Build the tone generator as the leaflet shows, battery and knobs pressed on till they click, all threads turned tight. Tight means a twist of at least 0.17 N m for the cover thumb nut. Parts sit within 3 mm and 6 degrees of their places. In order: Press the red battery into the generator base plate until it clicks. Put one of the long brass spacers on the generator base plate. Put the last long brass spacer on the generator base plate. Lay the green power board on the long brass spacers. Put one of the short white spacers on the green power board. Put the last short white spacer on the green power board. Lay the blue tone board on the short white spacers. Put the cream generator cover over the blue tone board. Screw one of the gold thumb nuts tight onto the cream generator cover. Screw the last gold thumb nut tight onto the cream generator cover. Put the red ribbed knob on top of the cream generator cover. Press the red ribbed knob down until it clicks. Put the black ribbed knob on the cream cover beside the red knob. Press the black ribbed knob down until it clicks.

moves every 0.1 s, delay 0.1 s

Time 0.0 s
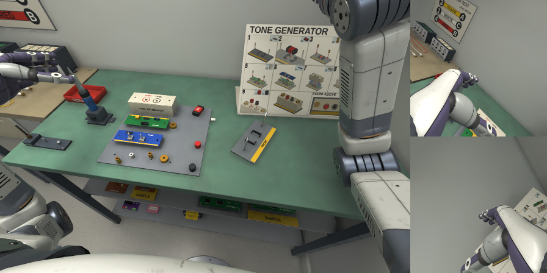C550 R545516373447517583583490555096t515488623i521606624m504606625r487607622l472604602e585584301 L414550346567533566568506427096t515512623i521394624m504394625r487393622l472396602e397618278

hold
B500505500
B500516500
B500531500
B500545500
B500555500
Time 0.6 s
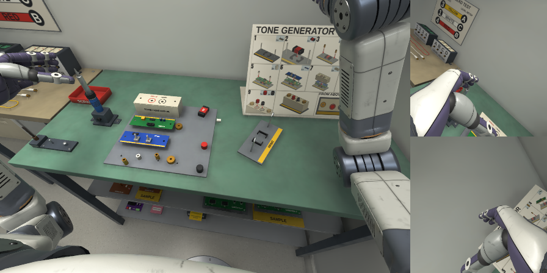C550 R545516373447517583583490555096t515488623i521606624m504606625r487607622l472604602e586584301 L414550346567533566569507428096t515512623i521394624m504394625r487393622l472396602e399618278

B500559500
B500557500
B500550500
B500538499
B500523499
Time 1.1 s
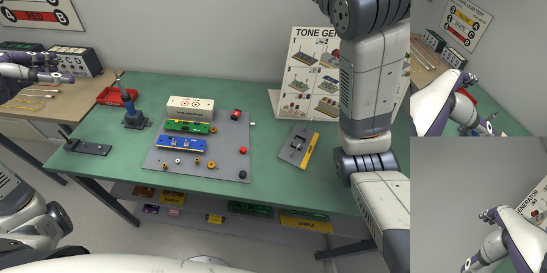C550 R545516373447518583583490555096t515488623i521606624m504606625r487607622l472604602e588584301 L414551346567533566568506427096t515512623i521394624m504394625r487393622l472396602e400618277

hold
hold
B500500500
R500498500 L500497500
R496492501e500492500 L496494501e500492500
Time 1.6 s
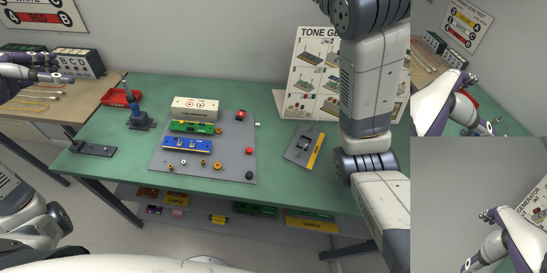C550 R545516374447517583583490555096t515488623i521606624m504606625r487607622l472604602e584584301 L414550346567533566568507427096t515512623i521394624m504394625r487393622l472396602e396618278

R497485500e500485500 L498486500e501485499
R502479499e500479500 L502478499e501479499
R503475499e499475501 L502473499e497475502
R500473500e499474502 L500473500e496473504
R498476501e499476501 L499477501e498476502
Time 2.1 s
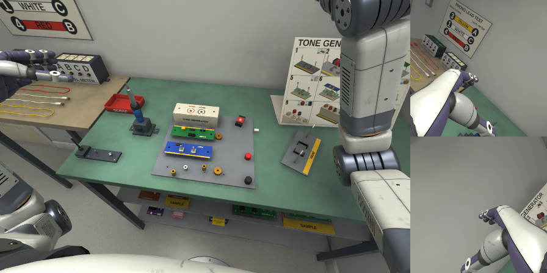C550 R545515374447517583583490555096t515488623i521606624m504606625r487607622l472604602e584585302 L414549346567533566568507427096t515512623i521394624m504394625r487393622l472396602e396618279

R499478500e500478500 L499479500e500479500
R501479500e500479500 L500479500e501479499
R501478499e500478500 L501477500e500478500
R500479500e500478500 L500478500e500478500
R499478500e500478500 L499479500e500478500
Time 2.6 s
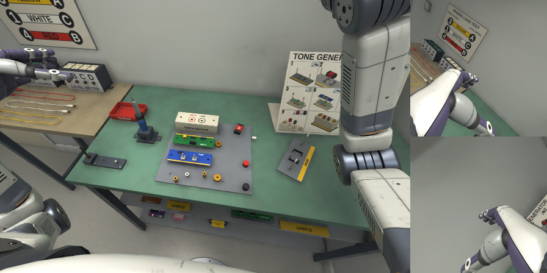C550 R545515373447517583583490555096t515488623i521606624m504606625r487607622l472604602e584584302 L414548346567533566568506427096t515512623i521394624m504394625r487393622l472396602e396618279

R499479500e500479500 L500480500e501480500
R500479500e500479500 L500479500e501479500
R501480500e500479499 L500479500e501479499
R501482500e501482498 L500482500e503482496
R500488500e501487497 L500488500e505488495
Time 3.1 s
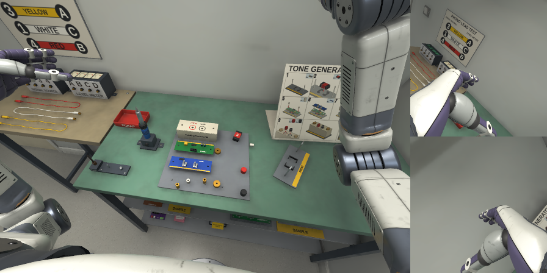C550 R545515373447518583583490555096t515488623i521606624m504606625r487607622l472604602e584584302 L414549346567533566568506427096t515512623i521394624m504394625r487393622l472396602e396618279

hold
hold
hold
hold
hold
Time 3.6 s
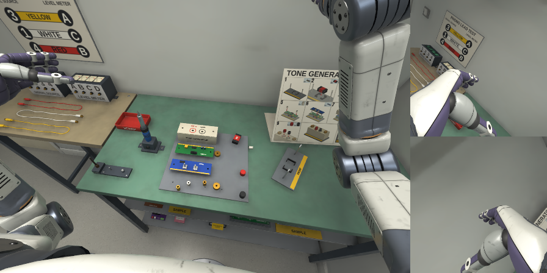C550 R545517374447518583583490555096t515488623i521606624m504606625r487607622l472604602e585584301 L414550346567533566568506427096t515512623i521394624m504394625r487393622l472396602e397618278

hold
Rm500498500
Ri498500500m500481499r500489501l500498501
Ri496500500m500456485r500458494l502476507
Ri495500500m502446462r502437467l506446496
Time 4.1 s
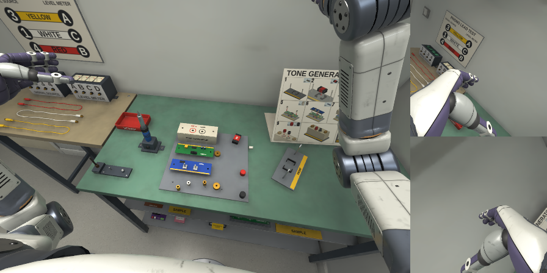C550 R545516374447518583583490555096t515488623i520606624m504593625r487598623l472602604e585584301 L414550346567533566568506427096t515512623i521394624m504394625r487393622l472396602e397618278

Rm502461457r503451448l507440468
Ri498500500m502484471r502479458l505464455
Rl501490466
Rm500499494
Rt500501500i500499500m500500495r500501495l500501494
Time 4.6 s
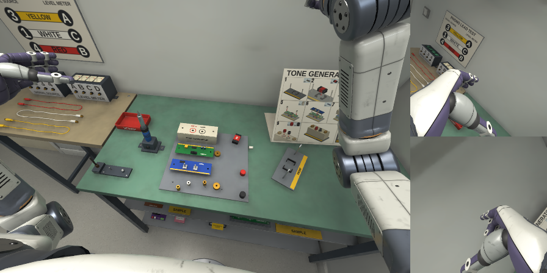C550 R545516374447517583583490555072t515488623i515605624m506544579r490539570l478538564e585584301 L414550346567533566568506427096t515512623i521394624m504394625r487393622l472396602e397618278

R499504500t500512501i500489501
R498510500t500515501i500487501
R498516500498495497500t500514501i500485501
R499519501494487492500t500513500i500486500
R500525502491480487500t500513500i500487500
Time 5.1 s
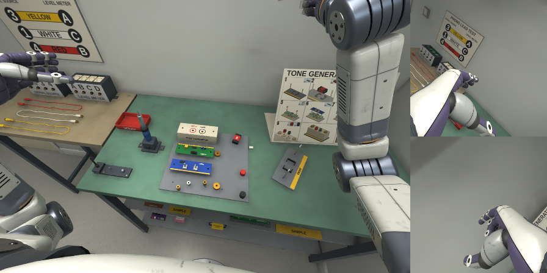C550 R544521373444521580580489559047t515504625i515589625m506544574r490540566l478539560e586587300 L414550346567533566568506427096t515512623i521394624m504394625r487393622l472396602e398618278

R499533503489475484500t500508500i500494500
R498542503489473483500t501526496i502476496m500500497r500500498l500500498
R496548503489472483500t500503500i500498500m501500500r501500500l501500500
R495552503488472483500t500506499i500494499m500500501r500501500
R494553503488472483500t499490501i498510501r500500501l500500501
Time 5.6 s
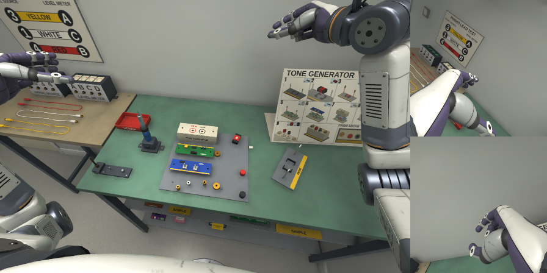C550 R542543374426552542541486590019t516523624i516571625m507544573r491540565l479539559e597589292 L414550346567533566568506427096t515512623i521394624m504394625r487393622l472396602e397618278

R494553503488473483500i499506501
R493554504488473483500
R492554503493472482500 L500500500
R492554502501472481500
R492554501508473482500
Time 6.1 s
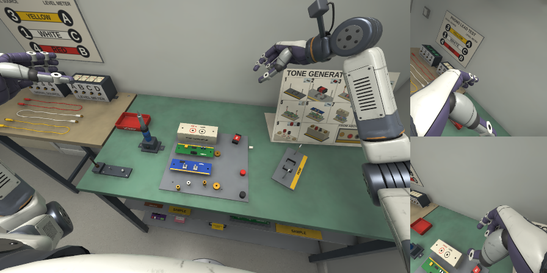C550 R539572373437578496490497599029t515516624i515577626m506544574r490540566l478539560e599587292 L414550346567533566568506427096t515512623i521394624m504394625r487393622l472396602e397618278

R492554500511472483500
R491554499512472483500
R491554500512472483500
R491555499512472482500
R492552499512472483500
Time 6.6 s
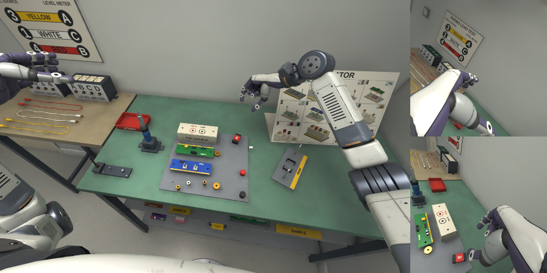C550 R536601373469594489442491581030t515516624i515577626m506544574r490540566l478539560e595592292 L414550346567533566568506427096t515512623i521394624m504394625r487393622l472396602e397618278

R493546499512472483500
R494538498511473483500
R495535498509479486500
R496537499505489493500
R498535500502496498500
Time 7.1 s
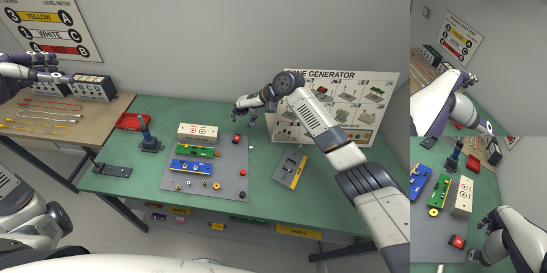C550 R534623373499600500412500547030t515516624i515577626m506544574r490540566l478539560e590594293 L414550346567533566568506427096t515512623i521394624m504394625r487393622l472396602e397618278

R499528500
R499516500500500500500
hold
R500500500
hold
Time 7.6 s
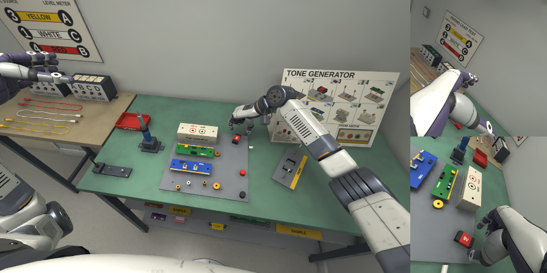C550 R533633373500600500411500545030t515516624i515577626m506544574r490540566l478539560e588598291 L414550346567533566568506427096t515512623i521394624m504394625r487393622l472396602e397618278

hold
R498506499
R495512499
R495517499500499500500
R498519499
R500517499
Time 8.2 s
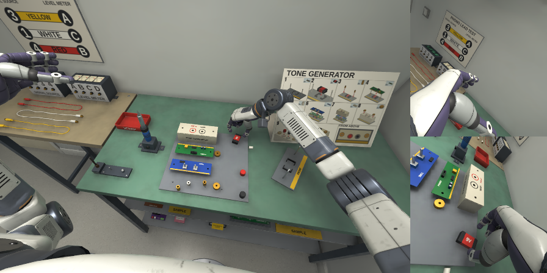C550 R532637372500600500411500545030t515516624i515577626m506544574r490540566l478539560e587600291 L414550346567533566568506427096t515512623i521394624m504394625r487393622l472396602e397618278

R500512500
hold
hold
R499500500
hold
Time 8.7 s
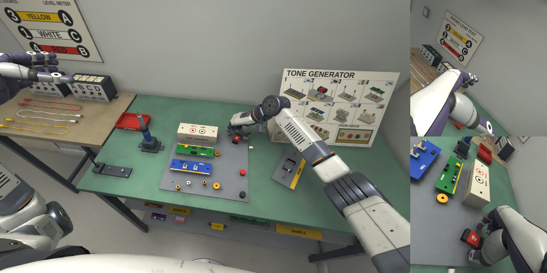C550 R532642372500600500411500545030t515516624i515577626m506544574r490540566l478539560e586602290 L414550346567533566568506427096t515512623i521394624m504394625r487393622l472396602e397618278

hold
R500501500
R500503500
R500505500
R500505500
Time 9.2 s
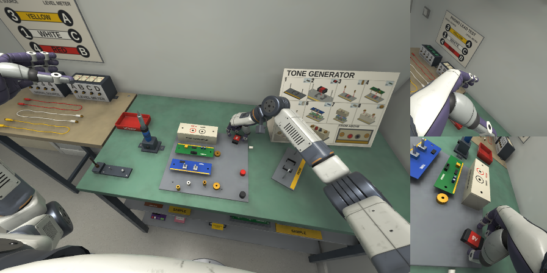C550 R531643372500600500411500545030t515516624i515577626m506544574r490540566l478539560e586602290 L414550346567533566568506427096t515512623i521394624m504394625r487393622l472396602e397618278

R500505500
R500504500
R500500500
hold
hold
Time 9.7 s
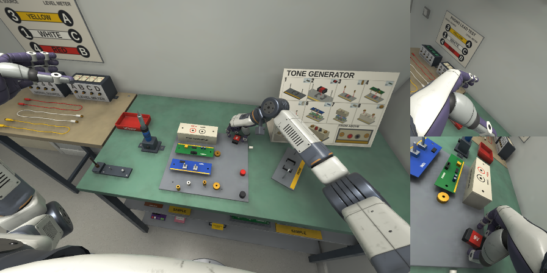C550 R531644372500600500411500545030t515516624i515577626m506544574r490540566l478539560e585603290 L414550346567533566568507427096t515512623i521394624m504394625r487393622l472396602e397618278

hold
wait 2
R500499500
R500498500
R500498500
hold
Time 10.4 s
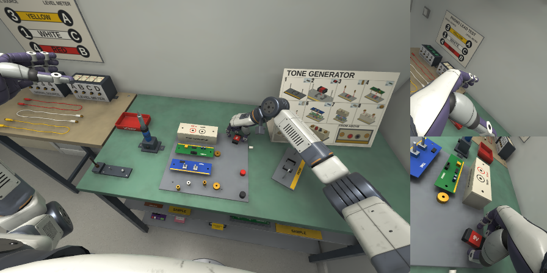C550 R531644372500600500411500545030t515516624i515577626m506544574r490540566l478539560e586602290 L414550346567533566568506427096t515512623i521394624m504394625r487393622l472396602e397618278

hold
R501500498
R502500497500501500500
R501500497
hold
R500500500
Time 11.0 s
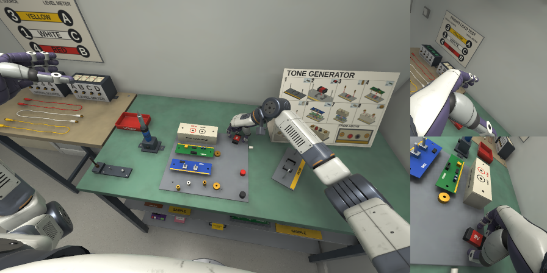C550 R532644371500600500411500546030t515516624i515577626m506544574r490540566l478539560e586603289 L414550346567533566568506427096t515512623i521394624m504394625r487393622l472396602e397618278

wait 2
Rt500505500i500494500
hold
Rt500505500i500494500
Rt500504500i500494500
Rt500504500i500494500
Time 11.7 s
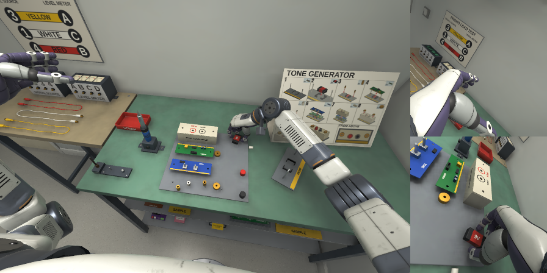C550 R532644371500600500411500546022t515521624i515572626m506544574r490540566l478539560e587603289 L414550346567533566568506427096t515512623i521394624m504394625r487393622l472396602e397618278

Ri500494499
Rt500504500i500494500
Rt500504500i500495500
Rt500504500i500495500
Ri500495498
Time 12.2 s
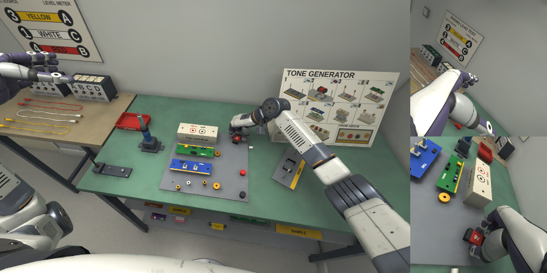C550 R532644371500600500411500546014t515525624i515564626m506544574r490540566l478539560e587603289 L414550346567533566568506427096t515512623i521394624m504394625r487393622l472396602e397618278

Rt501511497i502488496m500500497r500500498l501501498
Rt502519494i503482493r500500497
R500498500t502520494i503482494m500500497r500500497l501500497
R500494500t502520494i503481493m500500497r500500497l500500498
R502486498m500500497r500500497l500500498
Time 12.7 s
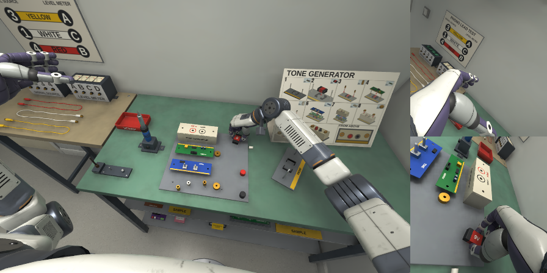C550 R532644371500600500411500546011t515527624i515562625m506544572r490540563l479540557e587603289 L414550346567533566568506427096t515512623i521394624m504394625r487393622l472396602e397618278

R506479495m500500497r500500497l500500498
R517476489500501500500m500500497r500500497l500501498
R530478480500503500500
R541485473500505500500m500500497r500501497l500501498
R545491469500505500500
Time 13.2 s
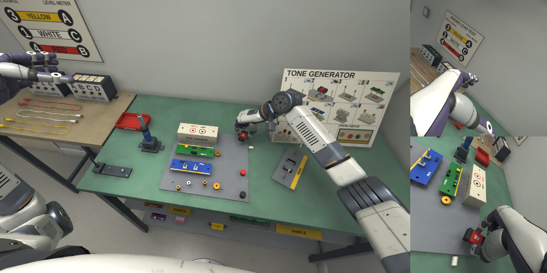C550 R539634367500600500412500547011t515527624i515562625m506544567r490540559l479541554e595601285 L414550346567533566568506427096t515512623i521394624m504394625r487393622l472396602e398618278

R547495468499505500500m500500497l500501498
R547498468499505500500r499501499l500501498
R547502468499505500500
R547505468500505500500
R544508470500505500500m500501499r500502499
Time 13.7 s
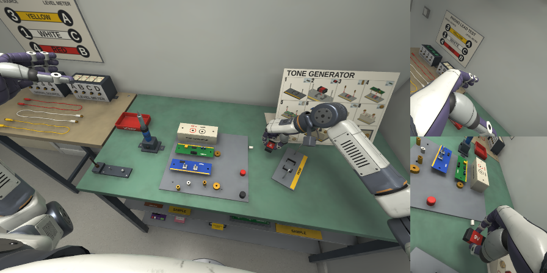C550 R562632350500600500417500555011t515527624i515562625m506544563r490542557l478542551e613601265 L414550346567533566568506427096t515512623i521394624m504394625r487393622l472396602e397618278

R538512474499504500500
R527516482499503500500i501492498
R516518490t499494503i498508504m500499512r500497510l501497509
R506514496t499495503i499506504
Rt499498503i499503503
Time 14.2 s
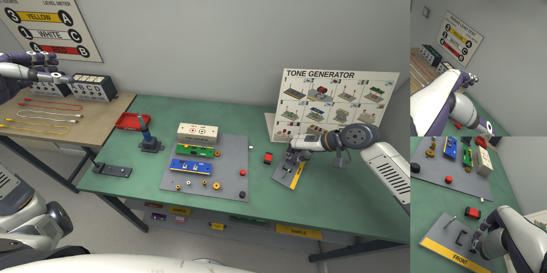C550 R579638339500600500420500560000t516538622i517551623m506544565r490542558l478541553e622598249 L414550346567533566568506427096t515512623i521394624m504394625r487393622l472396602e397618278

R500502500t500503501i500498501
Rt500505501i501495500
R499498500t500493500i499506500
R495492502500499500500t500480500i499523500
R489487504500497500500t500480499i498524499
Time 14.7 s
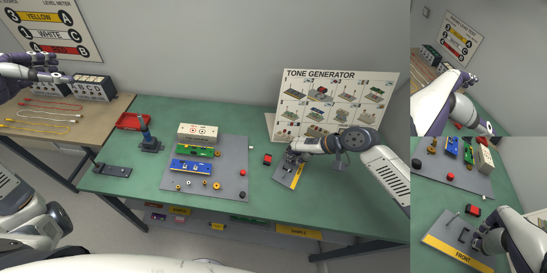C550 R580640338500600500420500560000t515536625i517553626m506544574r490540566l479539560e622599248 L414550346567533566568506427096t515512623i521394624m504394625r487393622l472396602e397618278

R479486507500492500500
R470488510500487500500t500495500
R465491512500485500500
R466493512500486500500
R473496510500489500500
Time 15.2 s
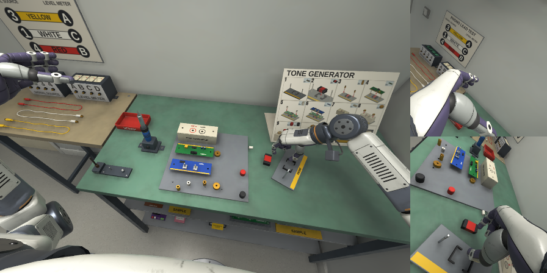C550 R568634342500600500412500547029t515516624i515577625m506544575r490540566l479539560e617600259 L414550346567533566569506427096t515512623i521394624m504394625r487393622l472396602e397618278

R482498506500492500500
R492499503
hold
hold
hold
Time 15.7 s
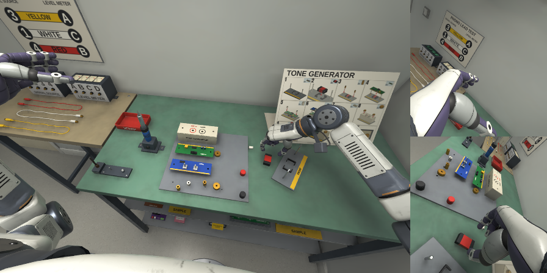C550 R560632345500600500407500536029t515516625i515577625m506544575r490540566l479539560e613601266 L414550346567533566568506427096t515512623i521394624m504394625r487393622l472396602e397618278

R500505500
R500511500
R500518500
R500521500
R500522500
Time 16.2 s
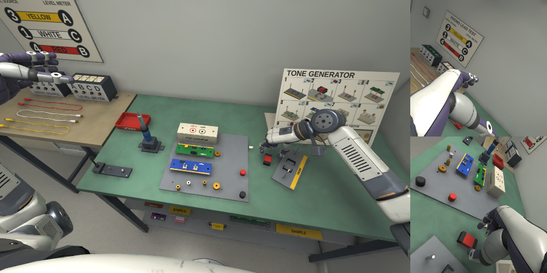C550 R560638345500600500407500536029t515516625i515577625m506544575r490540566l479539560e612602265 L414550346567533566568506427096t515512623i521394624m504394625r487393622l472396602e397618278

R500519500
R499514500
R500509500
R500505500
hold
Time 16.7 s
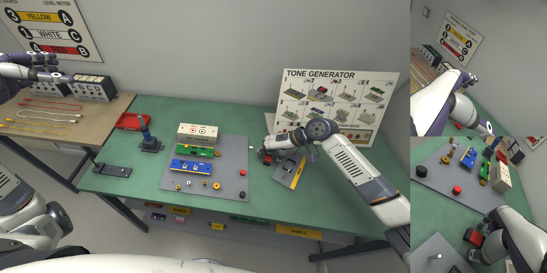C550 R560645345500600500407500536029t515516625i515577625m506544575r490540566l479539560e610605264 L414550346567533566568506427096t515512623i521394624m504394625r487393622l472396602e397618278

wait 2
Rt500507500i500496501
hold
Rt500507500i500495500
Rt500505500i500493500
Rt500505500i500493500
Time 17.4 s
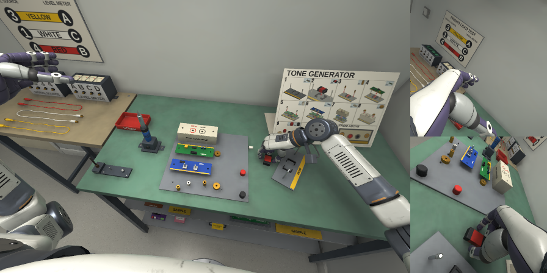C550 R560646345500600500407500536021t515523625i515574626m506544574r490540566l479539560e610605264 L414550346567533566568506427096t515512623i521394624m504394625r487393622l472396602e397618278

Rt500505500i500494500
Rt500505500i501493500
Rt500505500i501493500
Rt500505498i500494498
R500500500t501512496i502487496m500500497r500501498l500500498
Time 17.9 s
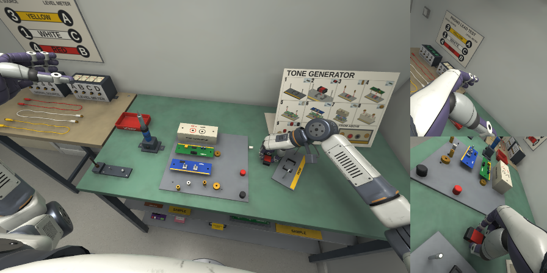C550 R560645345500600500407500536012t515528625i515566627m506544574r490540566l479539560e610605264 L414550346567533566568506427096t515512623i521394624m504394625r487393622l472396602e397618278

Rt502520493i503481493r500500497
Rt502521493i503481493m500500497r500500497l501500497
R500497500t502521493i503480493m500500497r500500497
R500493500m500500497r500500497l501501497
R501486500m500500497r500500497
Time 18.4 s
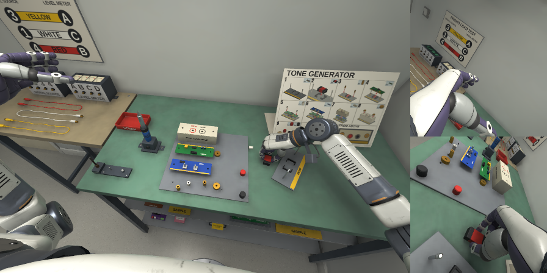C550 R560645345500600500407500536010t515529624i515564625m507544570r490540562l479539556e610605264 L414550346567533566568506427096t515512623i521394624m504394625r487393622l472396602e397618278

R504479499m500500497r500500497l500500498
R512479496500504500500m500500497r500501497l500500498
R524487491500510500500
R533498487500514500500m500500497r500501498l500501498
R537505487500515501500
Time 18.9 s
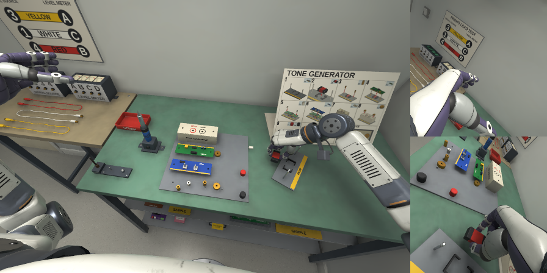C550 R567637343501600500410500544010t515529624i515564625m507544566r490541558l479540553e615602261 L414550346567533566568506427096t515512623i521394624m504394625r487393622l472396602e398618278

R532508489499513501500
R524508492499509500500m500501498r499501499l500501499
R514505495500505499500
R506502498
R501501500500501500500
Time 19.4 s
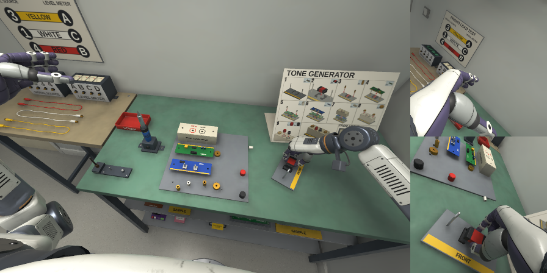C550 R579640338500600500419500559011t515529624i515564625m507545562r490542556l478541551e621599249 L414550346567533566568506427096t515512623i521394624m504394625r487393622l472396602e397618278

R500500500
hold
R500500500499500499500
R499501501493499497500
R498501502488499496500
